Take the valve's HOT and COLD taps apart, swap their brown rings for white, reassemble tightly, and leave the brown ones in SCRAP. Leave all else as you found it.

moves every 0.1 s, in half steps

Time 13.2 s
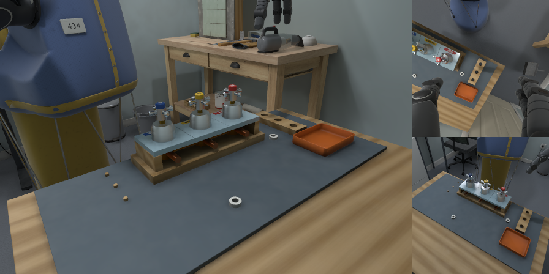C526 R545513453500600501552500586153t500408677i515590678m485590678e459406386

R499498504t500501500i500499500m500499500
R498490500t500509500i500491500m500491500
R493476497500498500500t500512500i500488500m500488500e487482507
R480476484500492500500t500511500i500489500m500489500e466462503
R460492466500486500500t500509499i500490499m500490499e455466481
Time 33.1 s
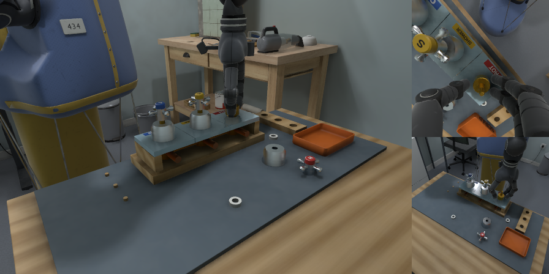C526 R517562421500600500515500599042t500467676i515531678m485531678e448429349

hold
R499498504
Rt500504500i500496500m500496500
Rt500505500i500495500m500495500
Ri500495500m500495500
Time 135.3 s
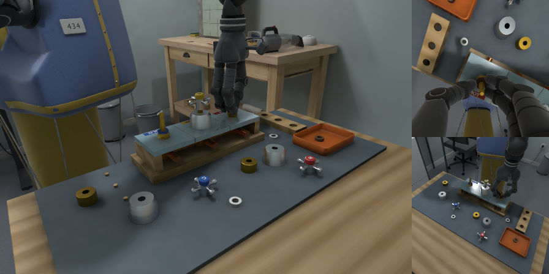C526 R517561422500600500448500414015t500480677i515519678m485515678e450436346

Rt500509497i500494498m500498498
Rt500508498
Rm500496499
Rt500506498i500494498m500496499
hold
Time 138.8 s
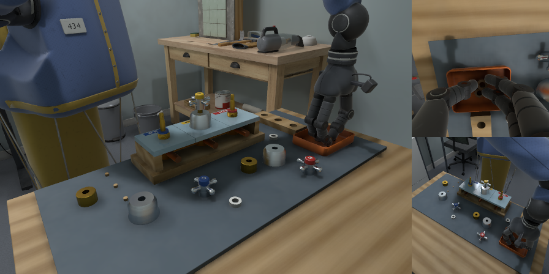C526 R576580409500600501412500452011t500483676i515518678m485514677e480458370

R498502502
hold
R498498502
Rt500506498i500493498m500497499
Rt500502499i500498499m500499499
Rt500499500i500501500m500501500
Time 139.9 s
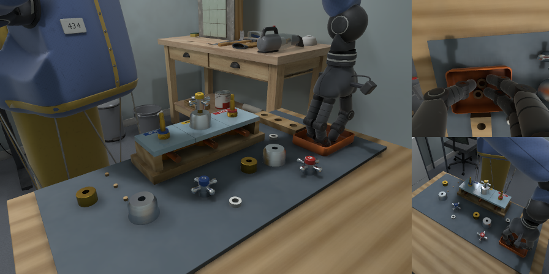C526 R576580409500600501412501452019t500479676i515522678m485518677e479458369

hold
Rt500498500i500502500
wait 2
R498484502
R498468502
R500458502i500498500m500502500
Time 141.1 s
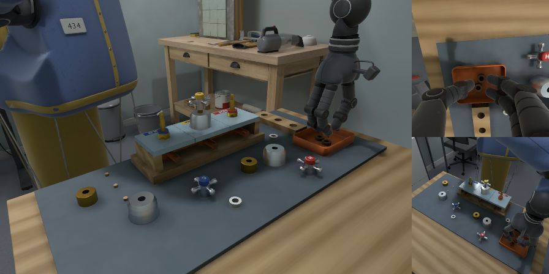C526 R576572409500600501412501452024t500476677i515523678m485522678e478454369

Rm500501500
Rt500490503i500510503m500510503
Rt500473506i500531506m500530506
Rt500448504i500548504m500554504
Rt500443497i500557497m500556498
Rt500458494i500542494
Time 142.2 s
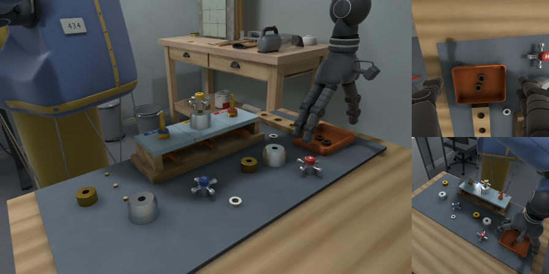C526 R576572409500600501413500451153t500409677i515589679m485589678e478453370

R478480511500478500500t500512500m500489500
R468480513500472500500t500511500i500489500m500489500
R466486515500468500500t500507499i500490499m500490499
R465494518500464500500t500506500i500490500m500489500
R465496516500464500500t500505500i500490500m500489500
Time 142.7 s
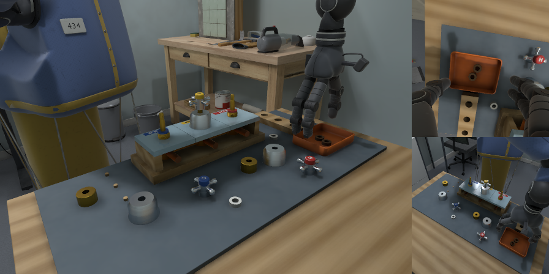C526 R569569412500600500428500431123t500425676i515571678m485571678e474447367

R465498516500464502500t500506500i500489500m500488500
R465498518500464502500t500507500i500489500m500489500
R465502518500466500500t500508500i500489500m500489500
R465502516500466500500t500508500i500489500m500488500
R465504516500466500500t500509500i500489500m500488499
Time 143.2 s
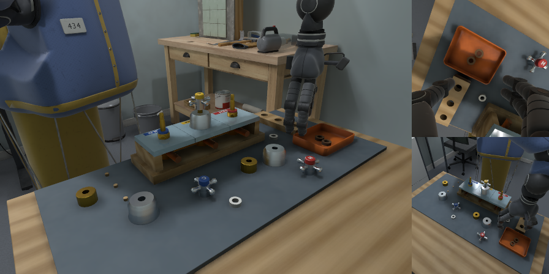C526 R559570416500600500454500411097t500435677i515555678m485554678e470443364

R465506516500464502500t500509500i500489496m500488494
R465508516500464502500t500509500i500488490m500488488e491488498
R465510518500464500500t500509500i500488485m500487483e493490497
R465512518500466500500t500509499i500488485m500489487e493494495
R467518517500466500500t500511492i500489491m500490493e497500495
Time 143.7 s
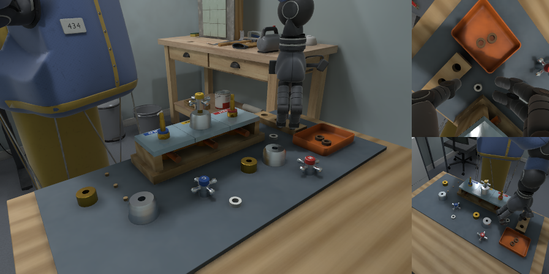C526 R550573419500600500484500401064t500449677i515536664m485534662e468439363

R470528515500470502500t500512487i500491496m500497498e501508496
R474532512500476502500t500513484i500497499m500495500e503512497
R485522507500486500500t500512489i500496500
Rt500509494i500498500m500497500
R498498502t500507498
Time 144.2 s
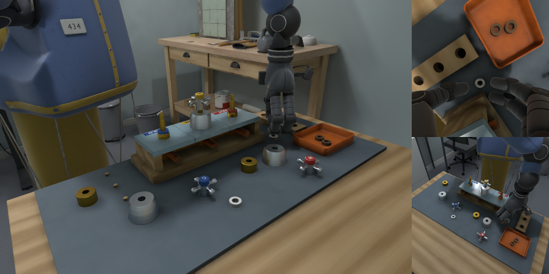C526 R545579421500600500502500400037t500468659i515527660m485527660e468440363

Rt500495503i500498499m500498499
Rt500496503i500497499m500497499
Rt500502500i500500499m500499500
R499504504t500506497i500501500m500501500
R495514507
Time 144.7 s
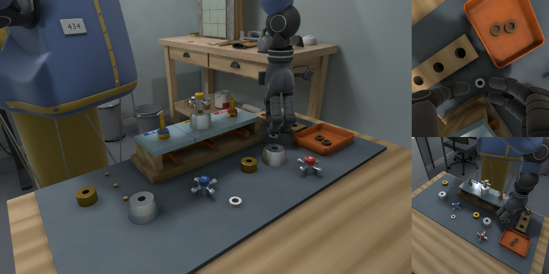C526 R545579421500600500502500400034t500470660i515526660m485525660e468440363

R495526507t500502499
R497534505
R498530502
hold
R500500502
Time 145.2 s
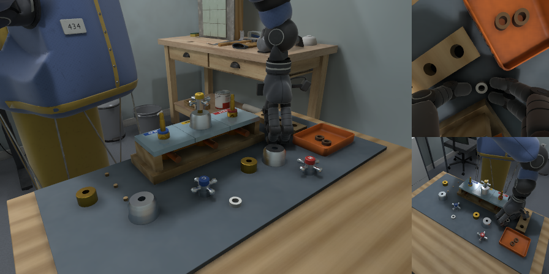C526 R545586422500600500502500400033t500472659i515527660m485527660e470445363

R500500502500500500500
Rt500505500i500495500m500495500
hold
hold
R498498502t500503500i500495500m500495500
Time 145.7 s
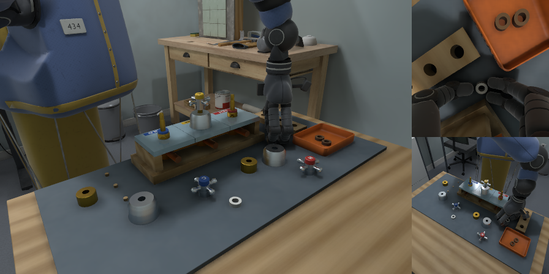C526 R545586422500600501502501400024t500476658i515522660m485522660e470445362

Ri500495500m500496500
Rt500503500m500496500
Rt500503500i500495500m500495500
Rt500504500i500495500
Rt500504500m500496500
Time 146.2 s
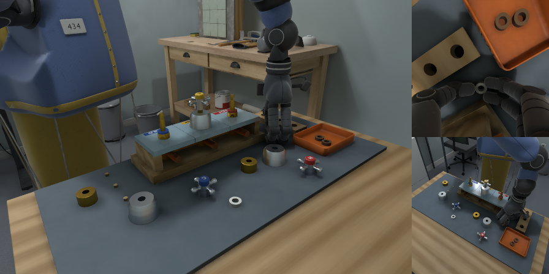C526 R545586422500600500502500400014t500479659i515515660m485516660e470445362

Rt500504500i500495500m500495500
Rt500499500i500501500
Rt500501499i500499499m500499499
Rt500503497i500498498m500499498
Rt500504498
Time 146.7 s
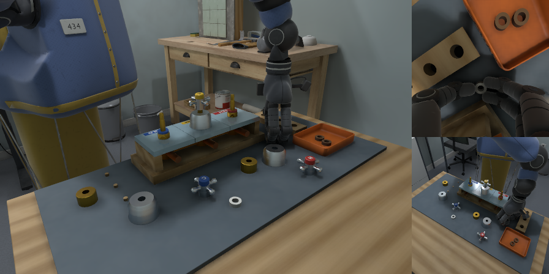C526 R545586422500600500502500400013t500480658i515515660m485515660e470445362

Rt500503499i500498499m500499499
Rt500502500
hold
hold
R498474502
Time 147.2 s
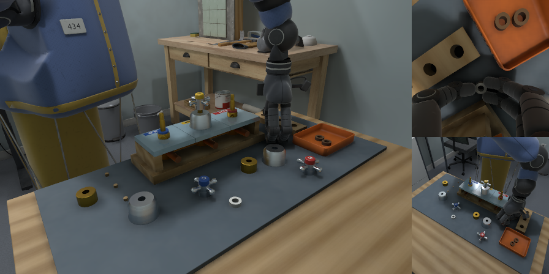C526 R545586422500600500502500400013t500480658i515515660m485515660e470445362

R498444502
R497416503t500503499i500497499m500497499
R495402503
R490394502e466436503
R484394501
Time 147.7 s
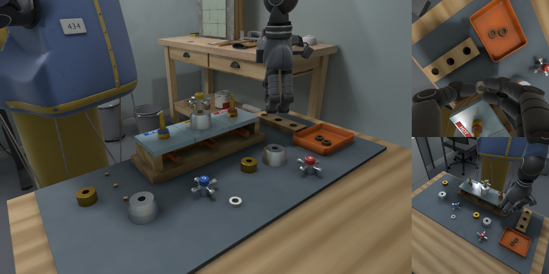C526 R543563422501600500502500400012t500481658i515515660m485515660e463432362

R476396503
R464400504
R447418503
R431440505
R417480506
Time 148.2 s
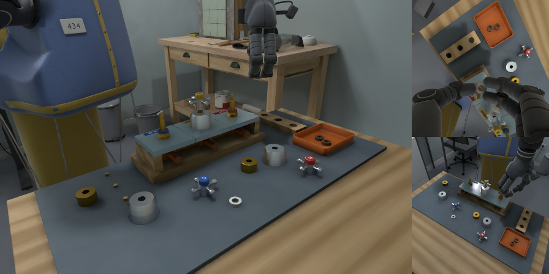C526 R530543422501600500502500400012t500481658i515515660m485515660e449418359

R414514508e464500465
R429540505e481514469
R454546504e497522476
R477532505
hold
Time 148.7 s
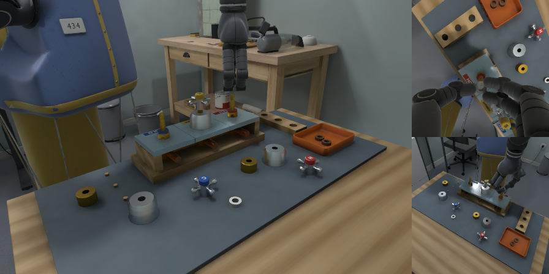C526 R517551422500600500502500400012t500481658i515515660m485515660e445420352

R499498504
hold
hold
R498506502
R498514502
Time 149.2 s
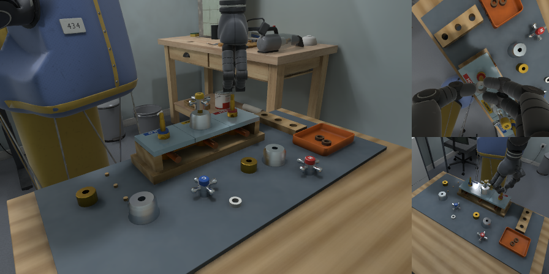C526 R516552422500600500502500400012t500481658i515515660m485515660e445420352

R498520502
R498522502
R498532502
R498540502
R500540502
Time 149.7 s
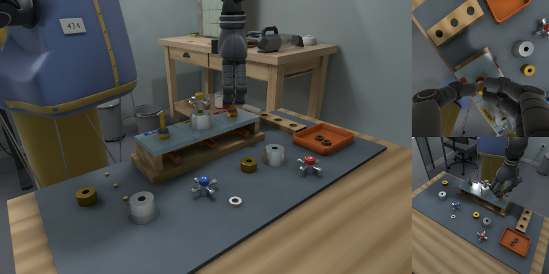C526 R516561422500600500502500400012t500481658i515515660m485515660e448425351

R500532502
R499518504i500496498m500496498
hold
hold
hold
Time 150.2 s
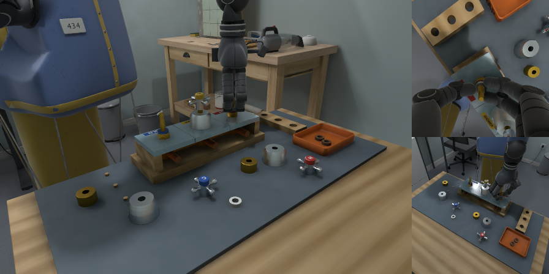C526 R517564422500600500502500400012t500481658i515515660m485515660e450428351

hold
Ri500497499m500497499
Rt500501500i500499500m500499500
Rt500499500i500501500m500501500
Rt500498500i500502500m500502500
R498498502t500496500i500504500m500504500
Rt500495500i500505500m500505500
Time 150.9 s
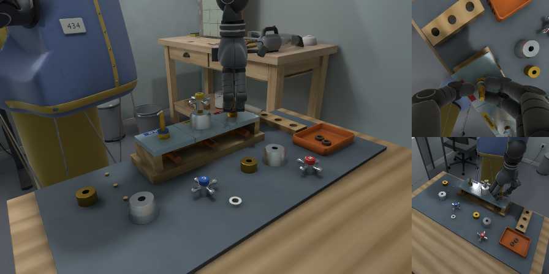C526 R517564422500600500502500400016t500479659i515517660m485517660e450428351

Rt500497500i500506500m500506500
hold
hold
hold
hold
hold
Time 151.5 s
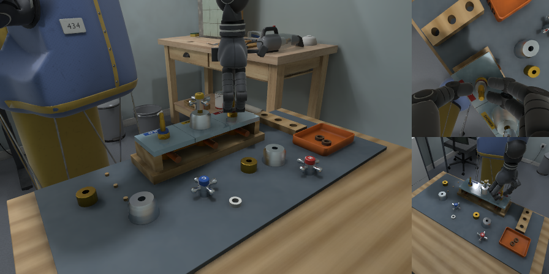C526 R516564422500600500502500400025t500476659i515523660m485523660e450428351

R498476502t500496500i500504500m500504500
R500454502e482474504
R500442502e477466505
R498446500e478470503
R499458484
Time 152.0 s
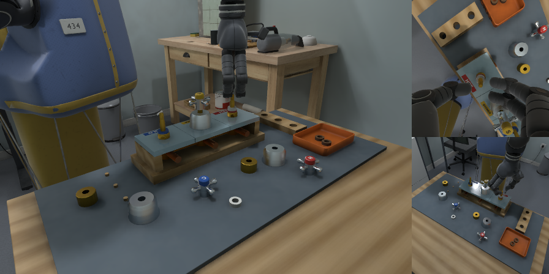C526 R516553421500600500502500400032t500472659i515526661m485526660e446422352

R497474460500502500500
R495492429500506500500
R492504408500508500500
R491512400500508500500e453518451
R491518400500508500500e454518457
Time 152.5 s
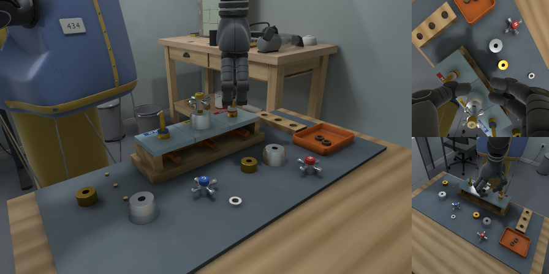C526 R515553400500600501496501400032t500472659i515526661m485526660e435422342

R491520400498508500500
R491524400498506500500
R491528400498506500500
R492534404498508500500
R492538406498508500500e470550453
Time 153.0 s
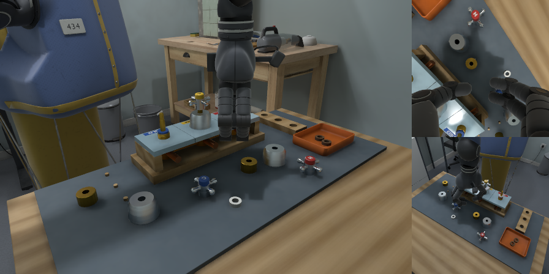C526 R514561373500600501490501401032t500472659i515526661m485526660e424429331

R492542408498506500500e471564449
R491552412498506500500
R493560422498506498500
R495560446498504498500e488570464
R495556468e495572468
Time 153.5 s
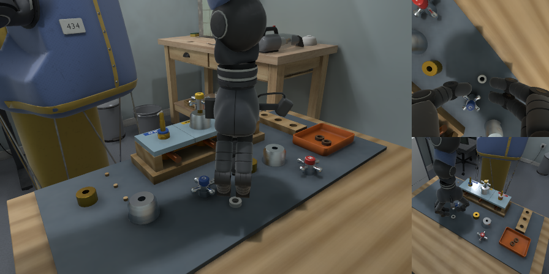C526 R512576353500600501485501401032t500472659i515526661m485526660e418444320

R497534488e500548482
R500510498e501518494
hold
R499496504500502500500
hold
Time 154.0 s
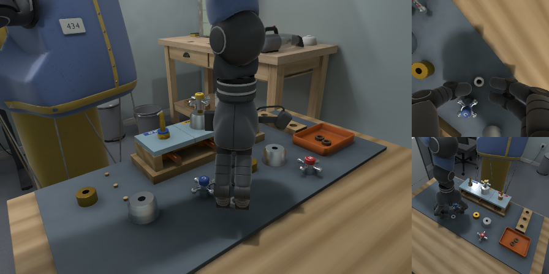C526 R512579352500600501485501401032t500472659i515526661m485526660e418450318

hold
R499508506
R501520512
R500530510
R501532506
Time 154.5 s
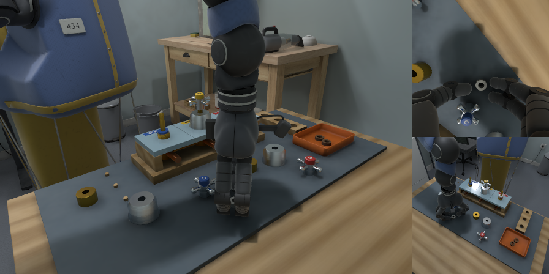C526 R513584353500600501484501401032t500472659i515526661m485526660e420452318

R500522502
hold
R499500504t500507500i500496500m500496500
Ri500495500m500495500
hold
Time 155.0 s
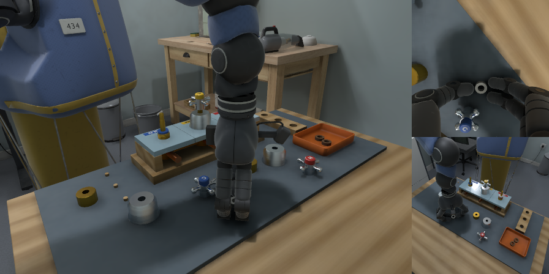C526 R513586353500600501484501401024t500477658i515523660m485523660e421454317

Rt500503500i500495500m500495500
Rt500502500i500496500m500495500
Ri500496500
Rt500503500i500496500m500495500
Rt500503500i500496500m500495500
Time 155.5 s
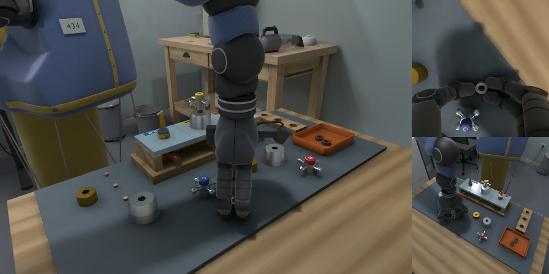C526 R513586354500600501485501401016t500480658i515518660m485517660e421454317

Rt500504500i500496500
Rt500501500i500496500m500495500
Ri500500501m500499500
Rt500502499i500499499m500499499
Rt500503498i500498499m500498499
hold
Rt500504498i500497499m500497499
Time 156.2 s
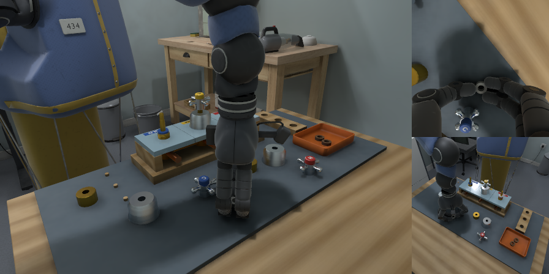C526 R513586353500600501484501401012t500481658i515516660m485515660e421454317

hold
hold
R497474505
R493446508
R482418520e472454504
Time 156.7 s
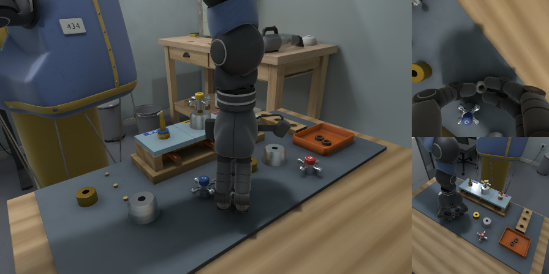C526 R512581354500600501485501401012t500481658i515516660m485515660e419451318

R469408535
R456412552
R446424563
R439434568
R438440573e466466503
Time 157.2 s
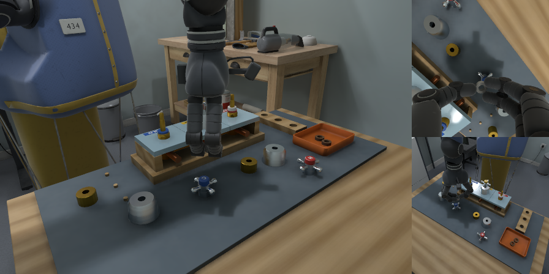C526 R500561366501600500485500401012t500481658i515516660m485515660e409439318

R434448575e470468504
R431454578e472472504
R429462581e476478503
R431470578e480482502
R441486568e490492500
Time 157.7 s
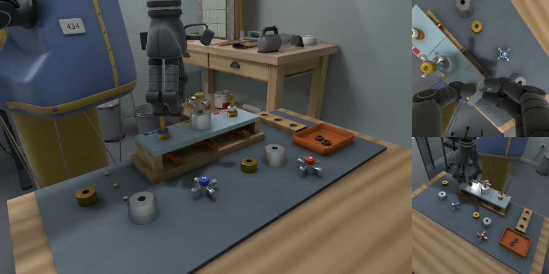C526 R482550385501600500485500401012t500481658i515516660m485515660e402431320

R456500550e496500499
R476504530t500502500m500497498
hold
R499498504
hold
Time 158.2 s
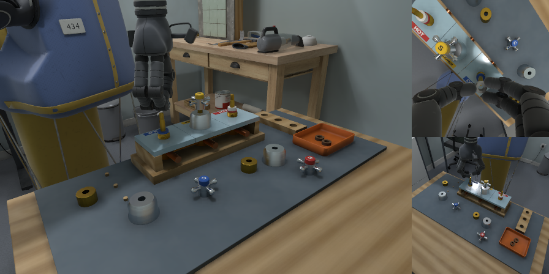C526 R476551391500600500485500401012t500481658i515516660m485514660e402430320

hold
hold
R497506505
R495514507
R495520507
R499522504
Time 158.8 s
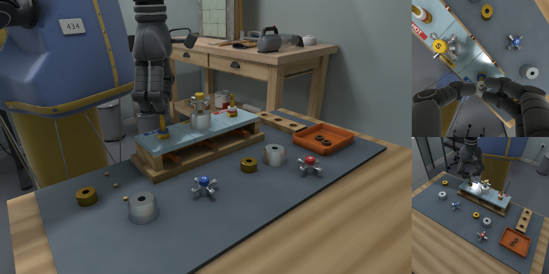C526 R476554392500600501485501401012t500481658i515516660m485514660e403432320

R498532502
R498542502
R499540504
R499532504e511520494
R499516504i500496498
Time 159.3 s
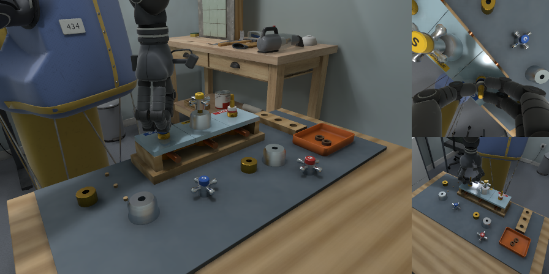C526 R476563392499600501484501401012t500481658i515516660m485514660e407438318

hold
hold
hold
hold
Rt500501500i500498499m500498500
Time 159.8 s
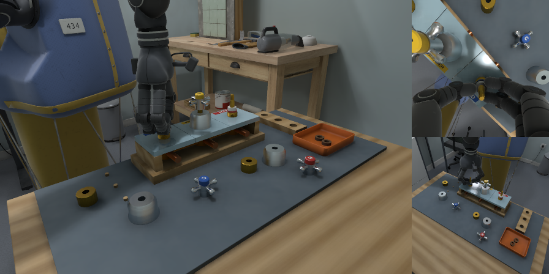C526 R476564392500600501484500401012t500481658i515516660m485514660e408438318

Rt500501500i500499500m500499500
Rt500498500i500502500m500502500
Rt500497500i500503500m500503500
Rt500495500i500504500m500505500
Ri500505500m500507500
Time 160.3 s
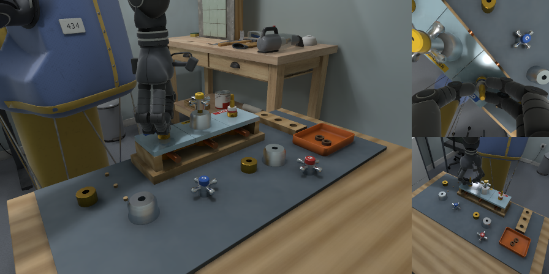C526 R475564392500600501485501401017t500478659i515519660m485517660e408438318

hold
hold
hold
hold
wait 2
R500480502
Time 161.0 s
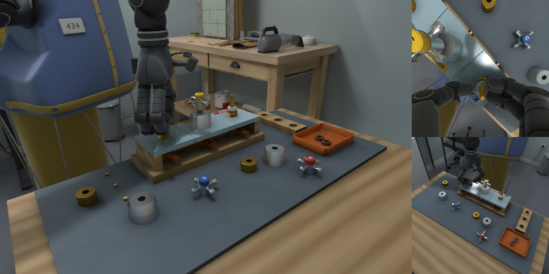C526 R475564392500600501485501401024t500476659i515523660m485522660e408438318

R500462502
R499444504
R499436504
R500440502e473468508
R500450502
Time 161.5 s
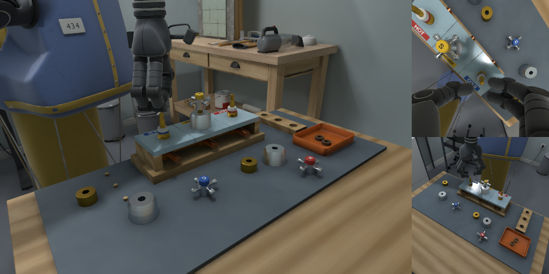C526 R475550392500600501485501401024t500476659i515523660m485522660e402431320

R500470502
hold
hold
hold
hold
Rt500492508i500508507m500508508
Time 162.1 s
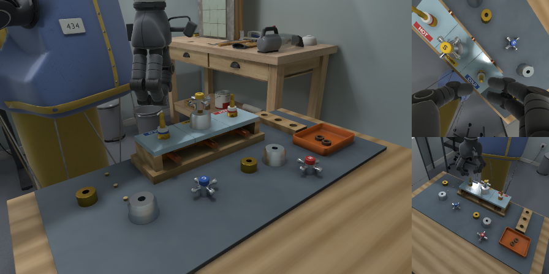C526 R476548392500600501485501401024t500476659i515523660m485522660e401429321

Rt500473518i500528518m500529518
Rt500453520i500546519m500546519
Rt500444511i500554511m500554511
Rt500460502
Rt500475496i500521498
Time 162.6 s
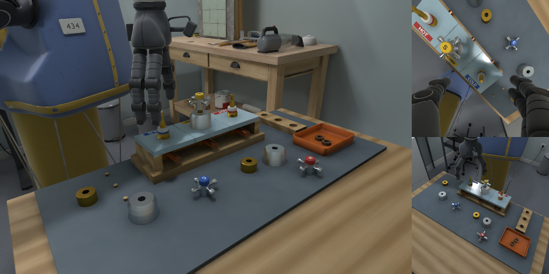C526 R476548392500600501485501401139t500418680i515579681m485579681e401429321

Rt500490497i500511498m500511498
Rm500507498
R496498501t500503500i500498499m500499499
R481502486t500512500i500489500m500490500
R460508468m500489500
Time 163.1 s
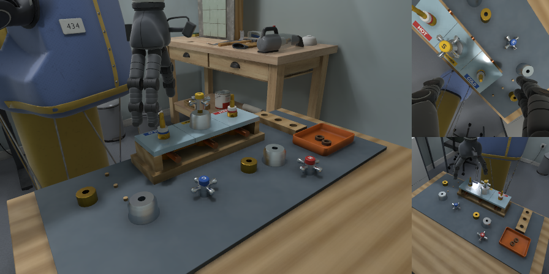C526 R474548391500600501485500401149t500413677i515584679m485584679e399429320

R442516447t500511499i500490499m500490499
R431522435t500508499i500490499m500490499e402538462
R426528434t500507499i500490499m500490499e396542463
R427530436t500506500i500489500m500489500e399548467
R431538437t500506500i500488500m500488500e403556470
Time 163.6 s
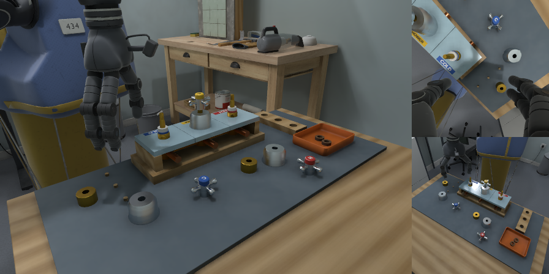C526 R457555374500600501485501401118t500427676i515568678m485568678e375439310

R434546439t500507500i500487500m500487500e406560473
R439556446t500508500i500488500m500488500e415566475
R445564453t500509500i500488500m500488500e430568480
R460566468t500509500i500488500m500488500e456556485
R478558484t500509500i500488500m500488500e481540490
